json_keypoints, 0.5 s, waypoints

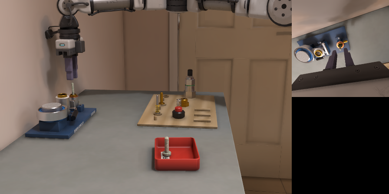R 900 -34 136, 1 0 -100, -6 -100 -1, 23. Base. Camera 474 1038 360, 16 -95 -26, -99 -16 -2
{"arm": {"points": [899.7, -34.5, 255.9, 901.6, -12.6, 136.0, 899.0, -55.2, 135.8]}, "base": [0.0, 0.0, 0.000]}

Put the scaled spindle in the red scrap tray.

{"arm": {"points": [900.9, -33.9, 218.2, 902.9, -12.0, 98.3, 900.3, -54.6, 98.1]}}
